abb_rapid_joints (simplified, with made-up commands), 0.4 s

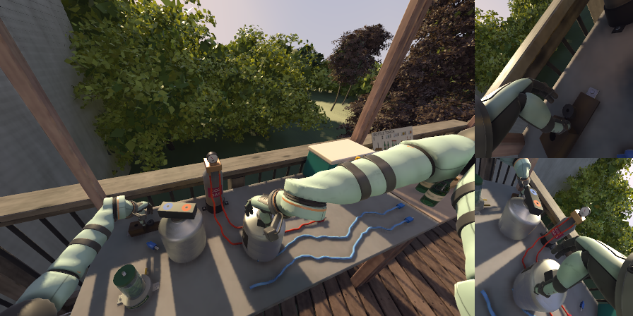R joints 102 75 -98 142 -144 67 -117, 380 -143 272, 0 0 -100, 93 36 0, 63, tips 12 1 104, 20 77 105, 5 77 106. L joints 45 27 -19 56 -162 64 166, 642 268 61, -1 -1 -100, -99 16 1, 46, tips 13 -10 105, 20 -69 105, 5 -69 105. Torso joints 315. Base. Camera 114 -20 666, 83 -19 -53, -21 -98 1
T_ROB_R: MoveAbsJ [102.2,75.4,-97.8,142.1,-143.6,67.1,-116.8], v10, fine, tool0;
T_ROB_R: g_MoveTo 63.3;
T_ROB_R: Set_thumb [12.3,1.4,104.2];
T_ROB_R: Set_index [19.6,77.4,105.2];
T_ROB_R: Set_middle [5.1,77.3,105.6];
T_ROB_L: MoveAbsJ [45.1,27.3,-18.8,56.2,-162.1,64.2,165.6], v10, fine, tool0;
T_ROB_L: g_MoveTo 46.5;
T_ROB_L: Set_thumb [12.6,-10.1,104.7];
T_ROB_L: Set_index [19.8,-69.3,105.3];
T_ROB_L: Set_middle [5.5,-69.1,105.3];
Set_torso [314.7];
Set_base [0.0,0.0,0.0];

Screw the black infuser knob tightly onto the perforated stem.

T_ROB_R: MoveAbsJ [102.2,75.5,-97.7,142.1,-143.6,67.1,-116.9], v10, fine, tool0;
T_ROB_R: Set_thumb [12.3,1.6,104.2];
T_ROB_R: Set_index [19.6,77.2,105.3];
T_ROB_L: MoveAbsJ [46.2,26.1,-18.6,53.3,-162.6,62.1,166.0], v30, fine, tool0;
T_ROB_L: g_MoveTo 46.3;
T_ROB_L: Set_thumb [12.6,-11.0,104.7];
T_ROB_L: Set_index [19.8,-68.3,105.3];
T_ROB_L: Set_middle [5.5,-68.9,104.6];
